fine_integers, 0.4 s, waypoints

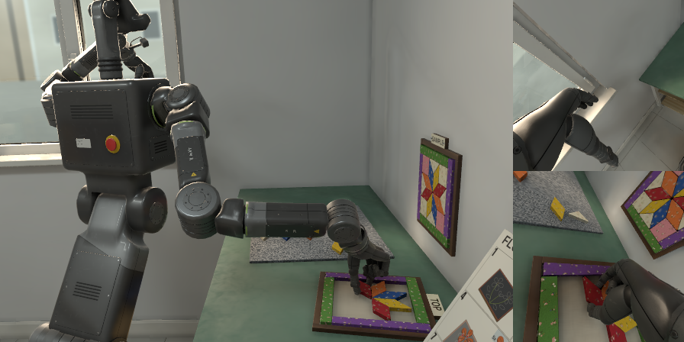R -11 -688 23, 0 0 -100, 90 -43 0, 19, tips 15 22 124, 15 70 125, 7 44 70, -10 41 63, -21 40 57. L 386 199 479, 0 0 -100, -100 0 0, 96, tips 15 12 123, 21 -106 124, 4 -106 125, -13 -107 122, -28 -104 102. Base. Camera -929 -822 527, 89 39 -23, 39 -92 -4
-1082,-68838,2285,-26532,-16807,-11,1939,1484,2221,12434,1489,6956,12540,669,4364,7047,-999,4114,6266,-2141,4000,5659,38626,19894,47851,-22216,22198,-48,9600,1504,1201,12308,2109,-10566,12423,398,-10619,12530,-1253,-10691,12154,-2814,-10437,10222,0,0,0

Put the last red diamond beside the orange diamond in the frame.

-942,-68774,3276,-26594,-16756,26,2579,1474,1677,12431,1489,7553,12536,657,4358,7095,-1005,4062,6328,-2109,4006,5654,38604,19878,47858,-22220,22203,-59,9600,1504,1201,12308,2109,-10566,12423,398,-10619,12530,-1253,-10691,12154,-2814,-10437,10222,0,-1,-2
